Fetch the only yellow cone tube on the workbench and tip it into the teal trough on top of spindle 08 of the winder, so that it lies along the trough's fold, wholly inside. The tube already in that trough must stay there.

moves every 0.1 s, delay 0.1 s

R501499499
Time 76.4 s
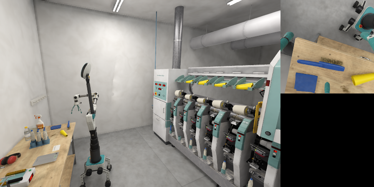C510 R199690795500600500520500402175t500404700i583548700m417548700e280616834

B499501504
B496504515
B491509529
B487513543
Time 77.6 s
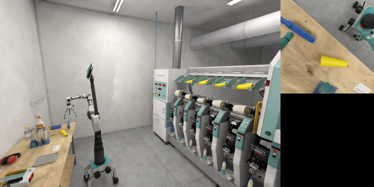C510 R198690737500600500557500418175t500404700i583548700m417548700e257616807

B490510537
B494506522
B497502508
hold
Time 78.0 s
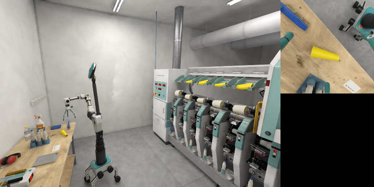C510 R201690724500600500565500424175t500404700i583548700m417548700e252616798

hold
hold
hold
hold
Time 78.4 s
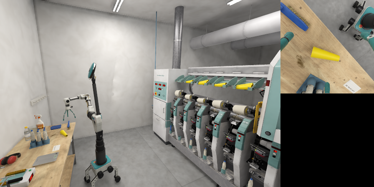C510 R201690725500600500565500424175t500404700i583548700m417548700e252616798

hold
hold
hold
R501500498
R498508492500497500500t500506500i495497500m505497500
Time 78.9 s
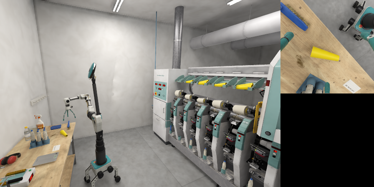C510 R201690724500600500565500424175t500404700i583548700m417548700e253616797

R493517484500492500500t500512500i490494500m510494500
R489526477501480500500t500512500i490494500m510494500
R487531474501469499500t500511500i491495500m509495500
R488532474501460499500t500511500i490495500m510495500
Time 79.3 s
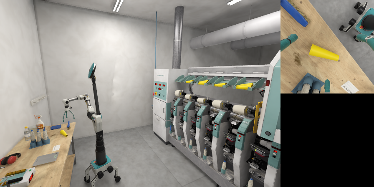C510 R199695720500600501572500430157t500415700i573542700m427542700e247616794

R489532476501457499500t500511500i491495500m509495500
R491531479502455500500t500511500i491495500m509495500
R492531481502455501500t500511500i491494500m509494500
R493531483502454501500t500511500i491494500m509494500
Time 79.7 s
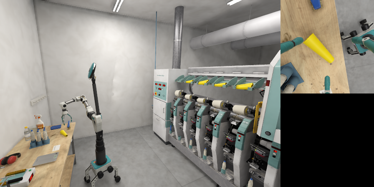C510 R194707712501600503596500473130t500430700i562536700m438536700e234621788

R494531485501454501500t500503500i496498500m504498500
R495531487501454501500t500517499i479488499m521488499
R497531489501455501500t500502500i497499500m503499500
R498532491501456501500t500512499i486492499m514492499
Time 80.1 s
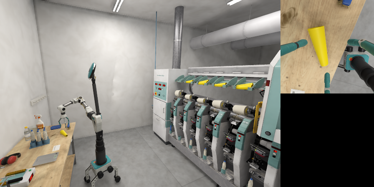C510 R191718707498600505596500527103t500442700i550529700m450529700e226626783

R499533493501460501500t500493500i508505500m492505500
R499533494501469501500m494503500
R500531496500481501500
R501520498500490501500
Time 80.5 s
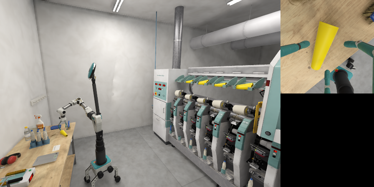C510 R190730704495600505573500568100t500443699i548528700m452528700e220631781

hold
R502502500
hold
hold
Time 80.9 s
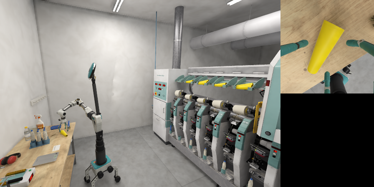C510 R190735703494600505566501575105t500441699i551530700m449529700e219633780

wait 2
R502498500
R502497499
R503497499
hold
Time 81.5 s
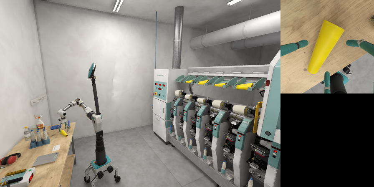C510 R190735703494600505567501575105t500441699i551530700m449529700e219633780

R502498500
hold
hold
R501510500t500502500i498499500m501499500
R500521499t500503500i497498500m503498500
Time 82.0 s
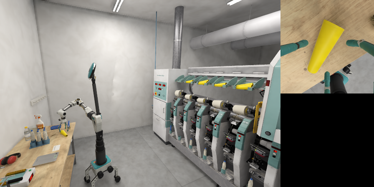C510 R190735703494600505567501575105t500441699i551530700m449529700e219633780

R501531500t500502500i498499500m502499500
R501533500t500503500i497498500m504498500
R501529500t500501500i501500500m500501500
R501522500t500499500i501500500m499501500
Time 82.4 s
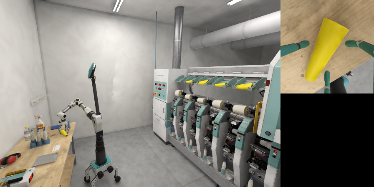C510 R190747703494600505567500575097t500445699i548528700m453527700e215636777

R501513500t500499500
R502506500
hold
Rt500503500i498499500m502499500
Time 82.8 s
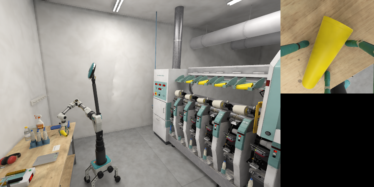C510 R190751703494600505567501575100t500444699i549528700m451528700e214637776

Rt500509500i493496500m507496500
Rt500512500i490494500m510494500
Rt500512500i490494500m510494500
Rt500512500i490494500m510494500
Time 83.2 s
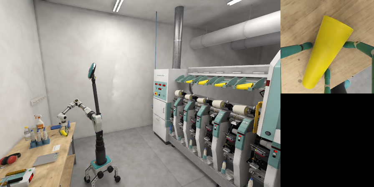C510 R190751703494600505567501575080t500454699i541523700m459524700e214637776

Rt500512500i489494500m510494500
Rt500506500i489494500m511494500
Rt500497500i489494500m511493500
Rt500502499i499499499m501499499
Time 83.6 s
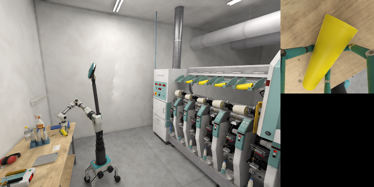C510 R190751703494600505567501575055t500465700i528517700m472517700e214637776

hold
R501497500t500508499i501500499m499500499
R501492500
R501486500t500504500
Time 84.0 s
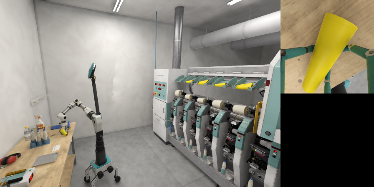C510 R190750703494600505567501575052t500467699i528517699m472517699e214637776

R502478500
R502473500e506499510
R502478500
hold
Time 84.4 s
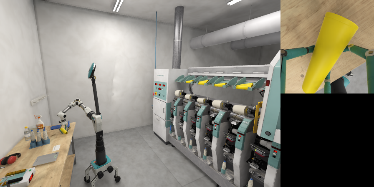C510 R190743703493600505567501575050t500468699i527517699m473516699e216635778

hold
R501498499
hold
hold
R501497500
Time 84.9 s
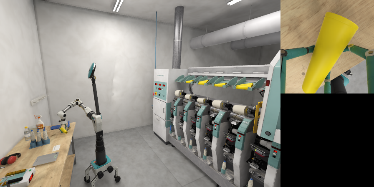C510 R190742703494600505567501575050t500469699i527517699m474516699e217635779

R501493500e501495501
R502488500e502487500
R502481500e503479498
R502476500e504474498
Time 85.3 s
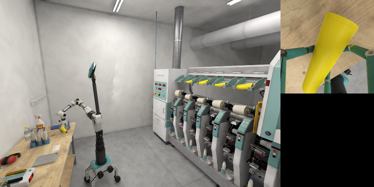C510 R190739703494600505567501575050t500469699i527517699m474516699e217631778

R501472500e504472499
R502467500e505470500
R502469500e504471500
R502471499e503473500
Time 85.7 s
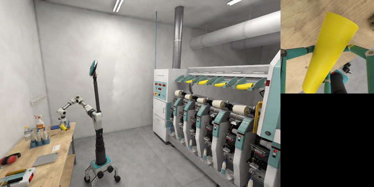C510 R190730703494600505567501575050t500469699i527517699m474516699e219622778

R502475499e501475500
R501475499e501475500
R501473500e501474501
R501472500e501473500
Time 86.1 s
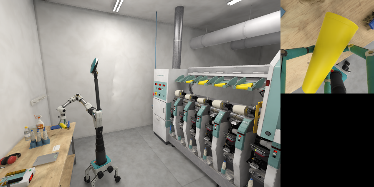C510 R190720703494600505567501575050t500469699i527517699m474516699e220610777

R501471500e501473500
R502473500e501474500
R502475500e500475501
R502474500e500475501
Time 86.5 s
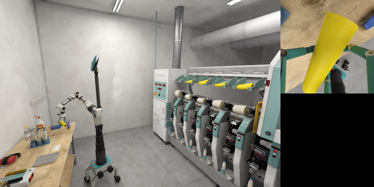C510 R190711703494600505567501575050t500469699i527517699m474516699e221600776

R501473500e500474501
R501472499e500474500
R502472499e500474500
R502472499e500474501
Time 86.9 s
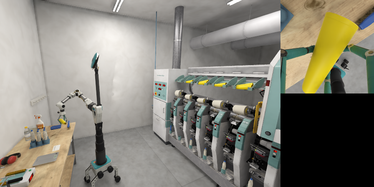C510 R190702703494600505567501575050t500469699i527517699m474516699e221590775

R502472500e500474501
R502472500e500474501
R502472500e500474501
R502472500e500474501
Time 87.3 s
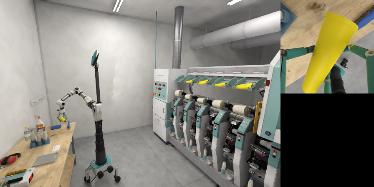C510 R190694703494600505567501575050t500469699i527517699m474516699e221582775

R502473500e500474500
R502476500e499475499
R502482500e498480499
R502488499e498488499
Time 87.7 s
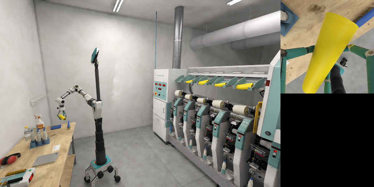C510 R190684703494600505567501575050t500469699i527517699m474516699e221570774

R501494500e499495501
R501497500e500500502
Re500502503
hold
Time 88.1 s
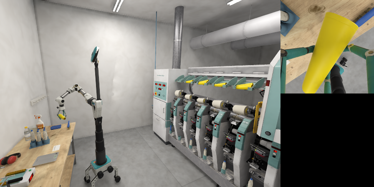C510 R190684703494600505567501575050t500469699i527517699m474516699e221568773

hold
hold
R503485502
R505471504
R507455507499501501500
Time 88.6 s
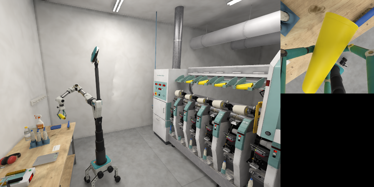C510 R190680704494600505567501574050t500469699i527517699m474516699e223567775

R509445509499502502500
R510438511497503503500
R510435513496505504500
R511435515493507505500
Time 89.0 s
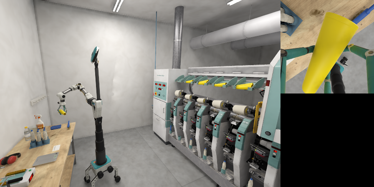C510 R192660707490600502569505572050t500469699i527517699m474516699e232563785

R513435516492509507500
R514435517491510509500
R515435518490511511500
R515436519490512512500
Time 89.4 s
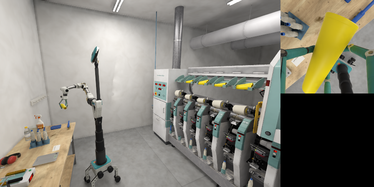C510 R195638712480598492575520562050t500469699i527517699m474516699e246563799

R516437519490513512500
R517437520491513512500
R518438521491513513500
R519439522491513514500
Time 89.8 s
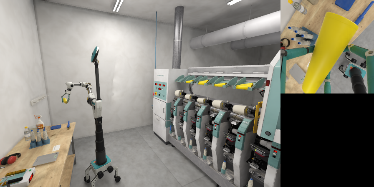C510 R198619718466593486579536549050t500469699i527517699m474516699e257564808

R519439523492513515500
R520440524492514515500e541507519
R521441525493514516500e530513518
R521443526493514516500t500502500i498498500m501499500e526515517
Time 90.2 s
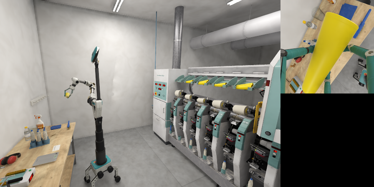C510 R203598726448584483577555532050t500469699i527517699m474516699e273564815

R521445526494514516500e518515514
R521446527495515517500t500502500e522510511
R522448527496515517500t500503500m502498500e520509509
R524449529497515517500i499498500e520507508
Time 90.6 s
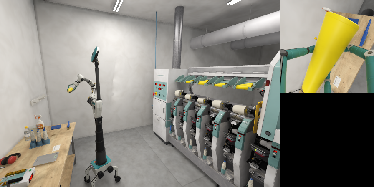C510 R209578736430570488569571515047t500470699i526516699m474516699e281568819

R524450530497514516500i498498500e523506506
R524451531498512514500t500503500m502499500
R523453532499509511500i498498500
R521459529500506508500i498498500m502498500
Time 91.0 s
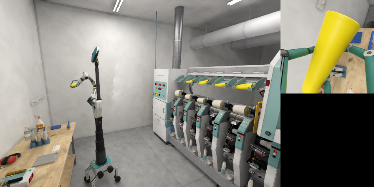C510 R217558749416555498555584501042t500473699i524515699m477514699e293569821

R517466524t500503500i498498500m502498500
R510479515500502502500i498498500
Ri498498500m502499500
Rt500503500i497498500m502498500
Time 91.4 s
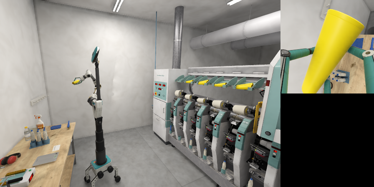C510 R222549756414551500551586499037t500475700i522513699m479513699e298569821

R500499498
Rm502498500
Rt500503499i498498500m502498500
Rm501499500
Ri499499500
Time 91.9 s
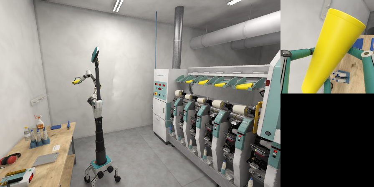C510 R222549757414551501551586499033t500477700i520512699m481511699e298569821

R499499496t500501500i500499500
R499500496m499499500
hold
R500499497t500501500i501499500m499500500
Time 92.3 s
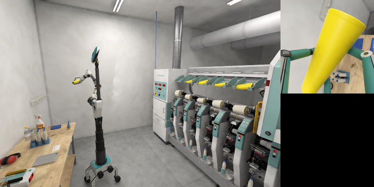C510 R221549756414551501551586499032t500477699i519512699m481511699e298569821

hold
hold
Rt500502499i499498499m502498499
Ri498498499
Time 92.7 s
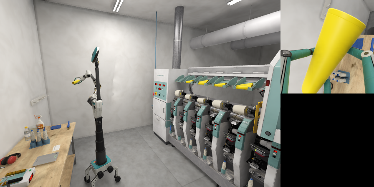C510 R221549756414551501551586499033t500477699i520512699m481512699e298569821

Rt500503500m502498500
hold
Rt500502500
Rt500502499i498498500m501498500
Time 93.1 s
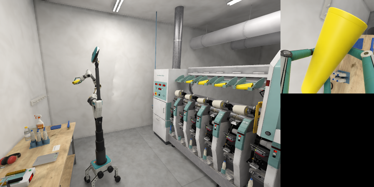C510 R221549756414551501551586499030t500479700i518511699m482511699e298569821

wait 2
B499501499
B494503492
B485506480
B476510468
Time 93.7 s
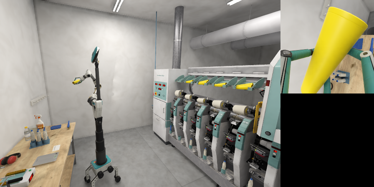C510 R222550757414552502552586499028t500479699i517510699m483510699e300569821

B468514457
B461518447
B455522438
B450524432
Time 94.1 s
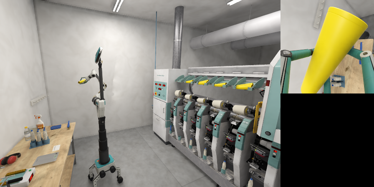C510 R247550778416552514551586491028t500479699i517510699m483510699e341568829

R504498496 B447525428
B445526425
B445527424
B446526426
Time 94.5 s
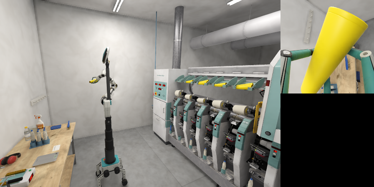C510 R286549797420551531548586481027t500479699i517510699m483510699e381568830

B449524430
B453522436
B459519443
B466516452
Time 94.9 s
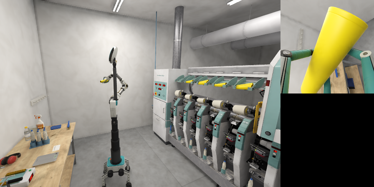C510 R332549810428551547543586472027t500479699i517510699m483510699e431568823

B474512463
B482508476
B491503488
B495500493
